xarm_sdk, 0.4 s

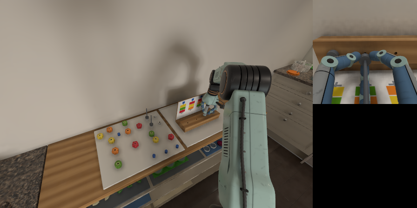R 452 -399 81, -1 2 -100, 51 86 2, 19, tips 0 -17 146, 16 8 146, -15 8 146. Base. Head -27 39. Camera 46 171 662, 69 -35 -63, -45 -89 0
arm.set_servo_cartesian([452.4, -398.7, 80.6, 179.1, -0.9, 149.4])
arm.set_gripper_position(113)
arm.move_thumb(0.0, -17.4, 146.3)
arm.move_index(16.0, 8.3, 146.3)
arm.move_middle(-14.6, 8.3, 146.3)
base.move(0.0, 0.0, 0.0)
head.move(-27.0, 39.4)

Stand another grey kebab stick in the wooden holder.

arm.set_servo_cartesian([452.4, -398.7, 70.0, 179.1, -0.9, 149.3])
arm.set_gripper_position(25)
arm.move_thumb(0.0, -9.2, 142.7)
arm.move_index(5.7, 1.8, 141.3)
arm.move_middle(-4.7, 2.5, 141.4)
base.move(0.1, -0.2, 0.0)
